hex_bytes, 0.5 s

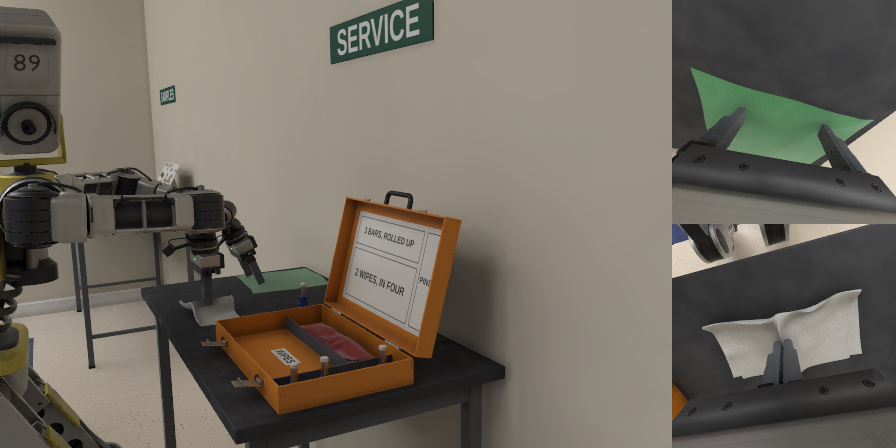R -330 415 1488, 0 100 1, -44 0 90, 2. L -253 427 1778, 34 93 16, -44 0 90, 101. Base. Camera 450, 0 16 99, 100 3 0

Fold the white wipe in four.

7FF80084E800800800FFB800800800800800800156800800800
